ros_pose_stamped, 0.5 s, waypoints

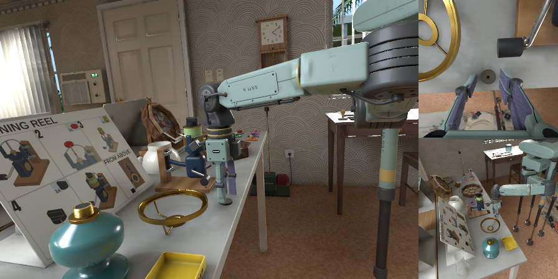R 650 64 30, -1 0 -100, -31 -95 0, 46. Camera 653 715 306, 4 -98 -20, -100 -2 -8
pose: {position: {x: 0.6496, y: 0.0637, z: 0.0303}, orientation: {x: 0.988, y: -0.156, z: -0.003, w: 0.002}}
gripper: {position: 0.0464}

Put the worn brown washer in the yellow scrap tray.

pose: {position: {x: 0.6487, y: 0.0638, z: 0.0211}, orientation: {x: 0.988, y: -0.157, z: -0.002, w: 0.002}}
gripper: {position: 0.0425}
